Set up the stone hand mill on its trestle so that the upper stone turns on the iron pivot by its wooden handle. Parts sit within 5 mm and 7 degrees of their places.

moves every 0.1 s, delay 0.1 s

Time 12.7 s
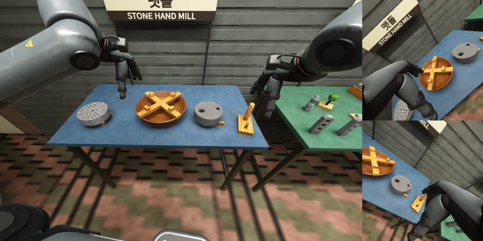C545 R563563335500600500514500599096t517487622i529606624m506607625r482607621e624554262 L459560353500600501485501401096t517513622i529394623m506393625r482393621e384549283

hold
B500500504
B500500515
B500500531
R498500500 L498500500 B500500547
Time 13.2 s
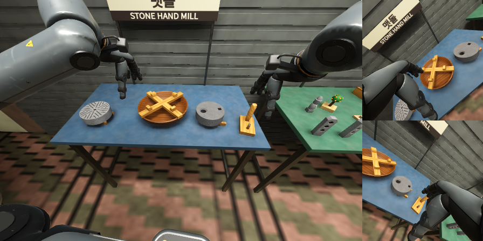C545 R563563335499600500514500599096t517487622i529606624m506607625r482607621e624554262 L459560353500600501485501401096t517513622i529394623m506393625r482393621e383549283

B500500558
R497499501 L497500499 B500500566
B500500570
B500500572
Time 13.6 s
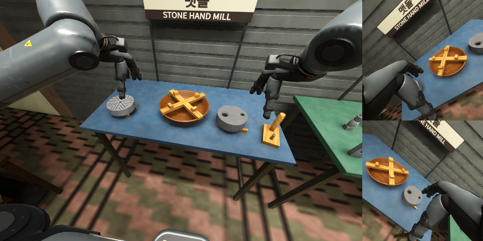C545 R562563335500600500514500599096t517487622i529606624m506607625r482607621e624554263 L458560353500600501485501401096t517513622i529394623m506393625r482393621e384549282

B500500570
L500500500 B500500564
B500500556
B500500545
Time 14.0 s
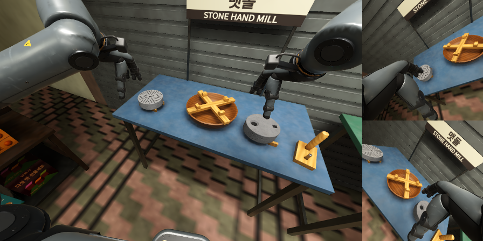C545 R562563335500600500514500599096t517487622i529606624m506607625r482607621e624554263 L458560353500600501485501401096t517513622i529394623m506393625r482393621e384549282

R501500499 B500500531
R502500499 L502500500 B500500516
R503500499 L503500500 B504500504
B515500501
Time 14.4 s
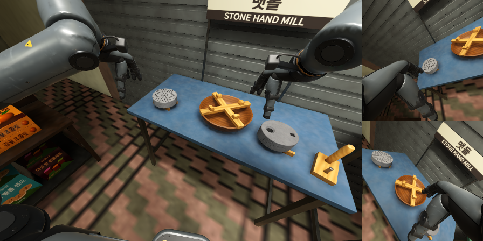C545 R563563335500600500514500599096t517487622i529606624m506607625r482607621e625554263 L459560353500600501485501401096t517513622i529394623m506393625r482393621e384549283

B530500502
B543500505
B552500507
B555501509
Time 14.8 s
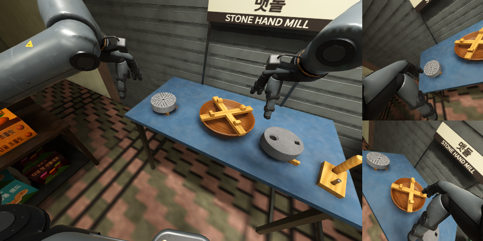C545 R563563335500600501514499599096t517487622i529606623m506607625r482607621e624554262 L459560353500600501485501401096t517513622i529394623m506393625r482393621e384549283

B553501508
B546500505
B535500502
B520500502
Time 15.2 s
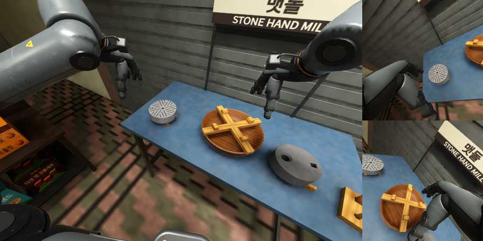C545 R563563335500600500514500599096t517487622i529606623m506607625r482607621e624553261 L459560353500600500485500401096t517513622i529394623m506393625r482393621e384549282

hold
hold
hold
R500500499
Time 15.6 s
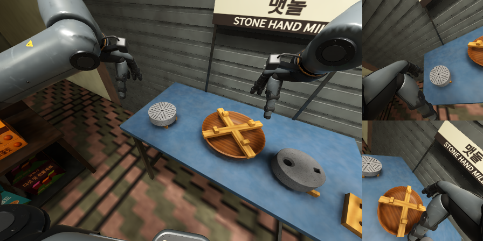C545 R563563335500600501514499599096t517487622i529606623m506607625r482607621e625554263 L459560353500600501485501401096t517513622i529394623m506393625r482393621e384549284

hold
hold
hold
hold
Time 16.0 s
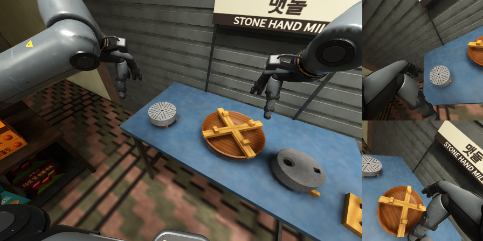C545 R563563335500600500514500599096t517487622i529606623m506607625r482607621e624554262 L459560353500600501485501401096t517513622i529394623m506393625r482393621e384549283

L500499499
hold
Lt504498501i500498499
Lt530479502i501494497m500493499r500498499
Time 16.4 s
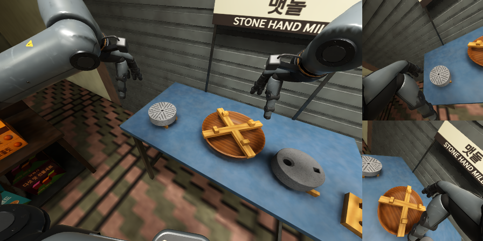C545 R563563335500600500514500599096t517487622i529606623m506607625r482607621e624554262 L459560353500600501485501401096t517512622i529394623m506393625r482393621e384549283

Lt556449492i502478487m500482496r499488495
Lt556422472i504469480m500466487r498480491
Lt524410455i504469477m500468484r497468480
Lt489427458m500478486r498479485
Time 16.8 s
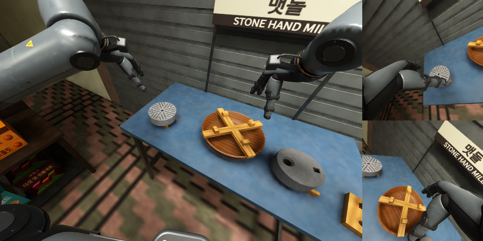C545 R563563335500600500514500599096t517487622i529606623m506607625r482607621e624554262 L459560353500600501485501401060t583440600i532367607m506362614r480372612e384549283

Li501493492m500487489r499487490
Lt482483491i500496496m500491492r499493493
Lt492495498i500499499m500495495
Rt504502501i500502499 Lt496498499i500499498m500497497
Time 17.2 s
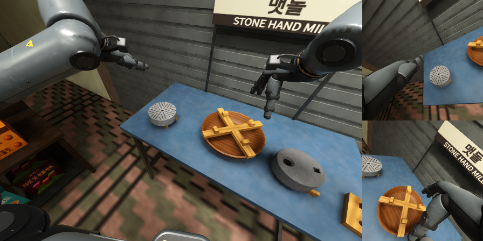C545 R563563335500600500514500599096t517487622i529606623m506607625r482607621e624554262 L459560353500600501485501401028t560398574i533361601m506348602r478357599e384549283

Rt530521502i501506497m500507499r500502499 Li500499499m500499499r500499498
Rt556551492i502522487m500517496r499512495
Rt556578472i504531480m500534487r498520491 Li500499498
Rt524590455i504531477m500533484r497532480
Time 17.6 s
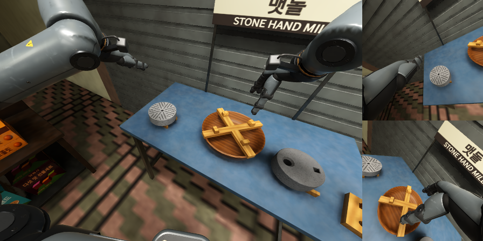C545 R563563335500600500514500599077t570530616i531622616m506625621r481617617e624554262 L459560353500600501485501401027t558397574i533360601m506347601r478356597e384549283

Rt489573458m500523486r498522485 Li500498497
Ri501507492m500511491 Li500496496
Ri500504496m500508492r499507493
Ri500501499
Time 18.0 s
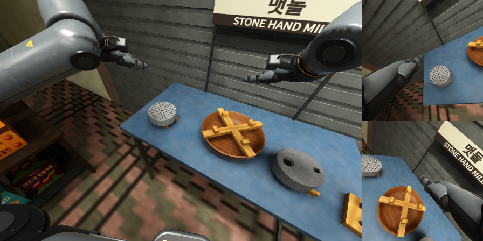C545 R563563335500600500514500599026t562601574i533638602m506649605r479640601e624554262 L459560353500600501485501401029t558397574i533357597m506347601r478356597e384549283

R499501501500501501500t496502500i500501498 L500501501499499499500i500499499
R495502504499503503500i500501499 L499503503498498498500i500501500
R490504509498505506500 L499505508496496496500
R485507514497508509500t500500499i500501498 L498508513493493493500
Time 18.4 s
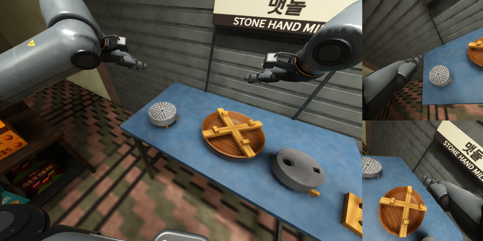C545 R560564337495600499519502598026t559603574i533639601m506653602r478644598e623555266 L459561355503600497489498401028t558397574i533358597m506347601r478356597e384550285

R481509519496511511500 L498511516492491491500i500499499
R478511520495512513500t499500500i500502497 L498512518491489490500
R478511520495512514500i500504496 L498512518490489490500
R478510519496512514500 L498512517491490490500
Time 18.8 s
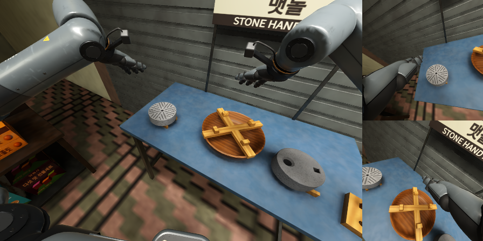C545 R551569345475597494534514593027t558603574i533641598m506653602r478644598e617559275 L458566362519597485503484401029t558397574i533357596m506347601r478356597e387554289

R478510519496513513500 L498512517491489490500
R478511519496513513500i500501499 L497512517491489490500
R478511520496512514500i500499500 L497512518491489490500
R478511520496512514500e484516514 L498513517491489490500
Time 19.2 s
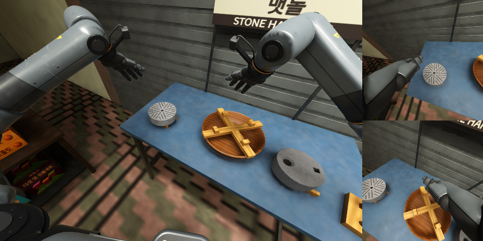C545 R540573354455589494546529584028t557603574i533643597m506653602r478644598e611564283 L458571369537590476515469406029t558397574i533357596m506347601r478356597e390558293

R478511519495513513500e483515514 L498513517491490490500
R478511518495513513500i500501499e483515512 L498512517491490490500
R478511519496512514500e484514510 L498512517491489490500
R478511519496512514500 L498513516491489490500
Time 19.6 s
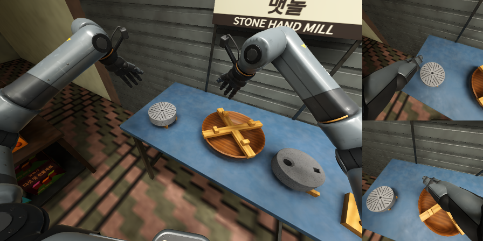C545 R530578363436577498553546571028t557603574i533643596m506653602r478644598e603570289 L458576377555579471523453415029t558397574i533357596m506347601r478356597e393562296

R478512518496513513500 L498513516491489489500
R477512518496513513500 L497512517491489490500
R477512519496513514500 L498513516490489490500
R477511519495512514500 L498513516490489490500
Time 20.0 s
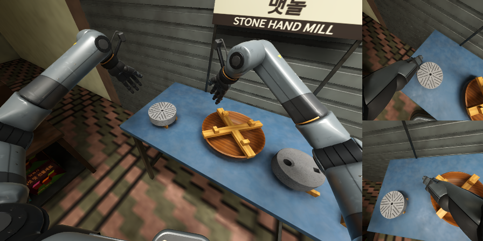C545 R520582370424565506555559559028t557603574i533643596m506653602r478644598e597574291 L457580383569566470527439426029t558397574i533357596m506347601r478356597e396565298

R478511518495512514500 L498513516491490490500
R477511518496513513500 L498513516491490490500
R477511518496513513500 L498513515491489490500
R477511518496513514500e479514504 L498513515491489490500
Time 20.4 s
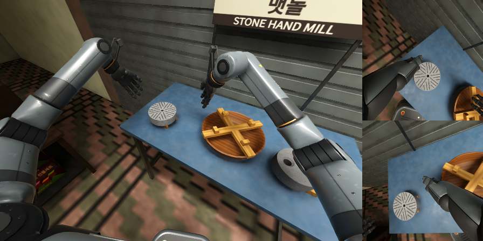C545 R508587380413547518550576542028t557603574i533643596m506653602r478644598e587580295 L457586391584547475526423442029t558397574i533357596m506347601r478356597e401569302

R477512518496513514500e478514503 L499513516491489490500
R476512518495513513500e478511503 L499513516491489490500
R477511517495512513500 L499513515491489491500
R478510516496512513500 L499512514491490491500
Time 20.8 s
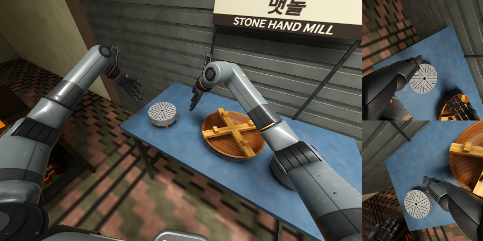C545 R499591387410532531541587528028t557603574i533643596m506653602r478644598e579584296 L457591398593532482522413456029t558397574i533357596m506347601r478356597e404571305

R481509514497511511500 L499510512492491492500
R486506510498507508500 L499507508495494494500
R492503505499504504500 L500503505497496497500
R497501502499502502500 L500501502499498499500
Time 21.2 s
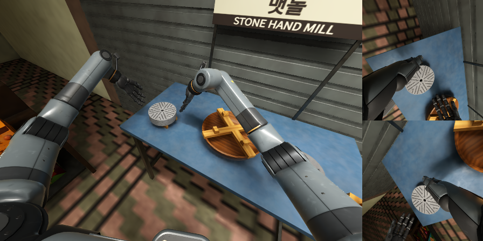C545 R491595393411520542530593519028t557603574i533643596m506653602r478644598e572587297 L457595403598520491516406469029t558397574i533357596m506347601r478356597e409573307

hold
hold
hold
R500509500 L502509499
R498520501 L504520499
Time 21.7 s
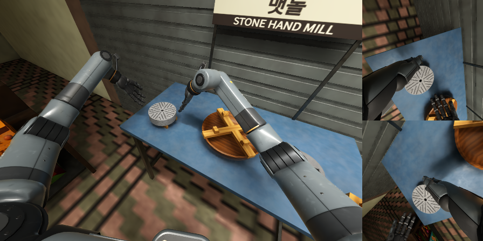C545 R491595394411520542530594518028t557603574i533643596m506653602r478644598e571587297 L457595403598520491516406469029t558397574i533357596m506347601r478356597e409573308

R494529503 L507530499
R489533504 L511533498
R482524505 L518523495
R477510506e485492507 L523510493
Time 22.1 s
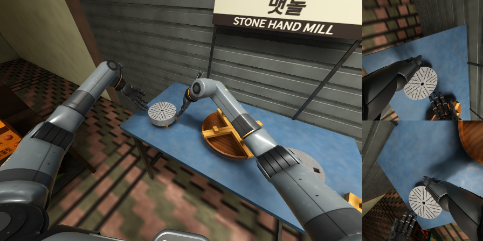C545 R487608395411520542530594518028t557603574i533643596m506653602r478644598e567590296 L461608402598520491516406469029t558397574i533357596m506347601r478356597e411580306

R475501506r500501499e483487510 L526501492e498504497
R473498506r500499501 L529499491r500501502
R472498506m500496505r501496506 L529501492m500506507r500503505
R473499506m500492511r501494509 L527502494m500507509r501507510
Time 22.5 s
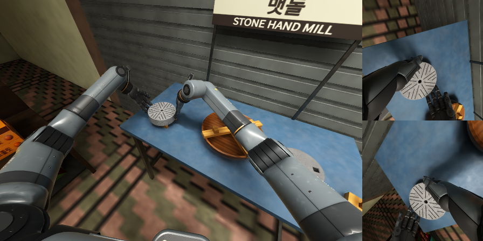C545 R481609398413524542534592517032t557603574i533643596m506660591r477652586e562585300 L467608401597525493521408467033t558397574i533356595m506339591r477348586e409580306

Ri500497503m500490514r501491513 L523502495i500503504
Rm500488517r501489517 Lm500510514r501511516
R482498501i499496505m500484520r501488517 Li499504506m500512517r502513519
Ri500497504m500483521r502485520 Li499506508m500513519r502515521
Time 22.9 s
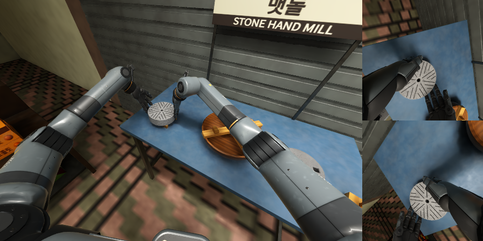C545 R478609399415530543539591515034t557603574i534645593m506662588r477654582e558581302 L470608400595529494525409466036t558397574i534352590m506336585r477345581e409580305

Rm500482522 Li499508510m500515521r502517523
R482494500i499496505m500482522r502483521 L517498496i499509510m500516522r502518523
R483490499504498512500i499495506m500481523r502481522 L517494496m500517522r502519524
R484485499i499495506m500480523r502480523 L517489496i499508509m500519522r502520524
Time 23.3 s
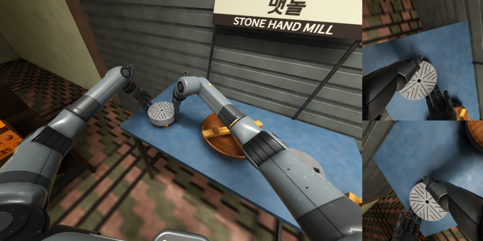C545 R479609399415531543540590515033t557603574i534644595m506661590r477653584e559581302 L469608400595530494526409467034t558397574i534355593m506338589r477347585e409580305

R485480497m500479523r503478524 L517484495m500520523r502521524
R485478496m500479523r503477525 L518481495i499508508m500521523r503522524
R484479495m500477524r503476525 L518481494i499507507m500521523r503523524
Rm500476524r503475525 Lm500522523r503524524
